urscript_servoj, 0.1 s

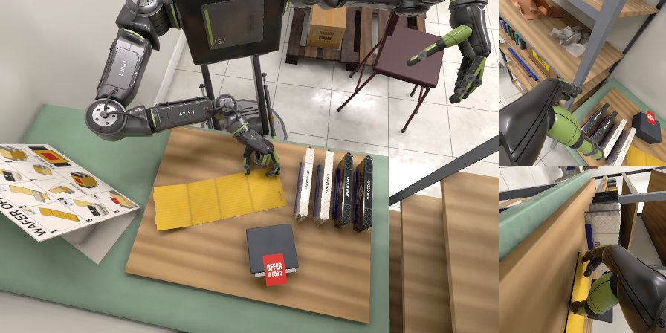R joints 79 29 -106 125 9 -65 34, 454 -1 33, 69 -16 -71, 32 94 9, 62, tips 8 9 125, 22 100 124, 6 71 123, -10 43 56, -22 41 51. L joints 41 77 5 112 87 -85 83, 445 368 346, 37 -69 -62, -80 -58 17, 96, tips 15 12 123, 21 -106 124, 4 -106 125, -13 -107 122, -28 -104 102. Torso joints 338. Base. Camera 737 -72 797, -37 5 -93, 20 98 -2
servoj([1.3838, 0.5123, -1.8445, 2.1732, 0.1548, -1.1389, 0.6002]) # right
rq_move(90) # right
set_thumb([0.008, 0.009, 0.125]) # right
set_index([0.022, 0.100, 0.124]) # right
set_middle([0.006, 0.071, 0.123]) # right
set_ring([-0.010, 0.043, 0.056]) # right
set_little([-0.022, 0.041, 0.051]) # right
servoj([0.7238, 1.3409, 0.0845, 1.9489, 1.5106, -1.4825, 1.4541]) # left
rq_move(0) # left
set_thumb([0.015, 0.012, 0.123]) # left
set_index([0.021, -0.106, 0.124]) # left
set_middle([0.004, -0.106, 0.125]) # left
set_ring([-0.013, -0.107, 0.122]) # left
set_little([-0.028, -0.104, 0.102]) # left
set_torso([0.338])
set_base([0.000, 0.000, 0.0000])

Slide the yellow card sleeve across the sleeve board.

servoj([1.3400, 0.4104, -1.8139, 2.1515, 0.1678, -1.3433, 0.6613]) # right
rq_move(126) # right
set_thumb([0.016, 0.033, 0.122]) # right
set_index([0.022, 0.076, 0.125]) # right
set_middle([0.006, 0.077, 0.124]) # right
set_ring([-0.011, 0.043, 0.056]) # right
servoj([0.7264, 1.3405, 0.0819, 1.9485, 1.5106, -1.4823, 1.4542]) # left
